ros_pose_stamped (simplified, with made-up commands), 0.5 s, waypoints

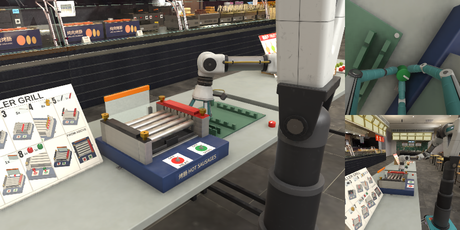R 457 -295 800, 3 18 -98, 15 97 18, 24, tips 0 -18 198, 18 8 199, -16 8 199. Base. Camera -140 641 1326, 57 -73 -37, -80 -61 -2
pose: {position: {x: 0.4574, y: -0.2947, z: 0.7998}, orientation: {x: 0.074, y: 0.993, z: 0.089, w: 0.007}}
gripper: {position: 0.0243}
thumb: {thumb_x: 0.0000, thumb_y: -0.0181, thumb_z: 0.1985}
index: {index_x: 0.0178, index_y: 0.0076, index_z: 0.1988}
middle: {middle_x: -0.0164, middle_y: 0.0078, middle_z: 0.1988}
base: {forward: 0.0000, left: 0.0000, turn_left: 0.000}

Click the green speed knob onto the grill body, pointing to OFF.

pose: {position: {x: 0.4286, y: -0.3020, z: 0.8371}, orientation: {x: 0.074, y: 0.993, z: 0.087, w: 0.007}}
gripper: {position: 0.0096}
thumb: {thumb_x: 0.0000, thumb_y: -0.0069, thumb_z: 0.1953}
index: {index_x: 0.0000, index_y: 0.0012, index_z: 0.1929}
middle: {middle_x: 0.0009, middle_y: 0.0007, middle_z: 0.1928}
